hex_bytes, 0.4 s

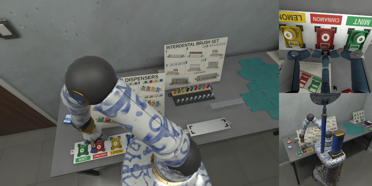R -228 760 210, 0 100 0, -96 0 27, 12, tips 0 -20 133, 17 10 133, -1 1 130. Base. Head -10 57. Camera 798, 0 83 55, 100 0 0

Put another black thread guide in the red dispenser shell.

87779F84A7FE800849FFF800800800800800800800800800800800800800800
